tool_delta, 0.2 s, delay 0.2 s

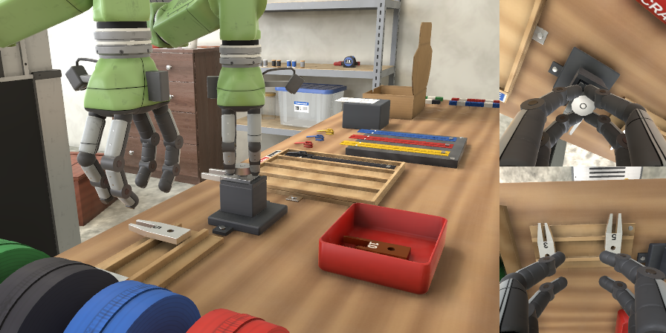R -135 178 521, 0 100 0, 48 0 88, 42, tips 19 -29 147, 18 29 147, -18 29 147, -18 -29 147. L -13 202 684, 0 100 0, 0 0 -100, 1, tips 19 8 146, 18 -9 146, -18 -7 146, -18 9 146. Base. Camera 289, 0 29 96, 100 1 0

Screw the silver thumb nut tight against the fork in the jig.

R500500500500500500501t500500500i500500500m500500500r500499500 L501500501500501606499t499496499i500506498m500504498r500494498 B500500500
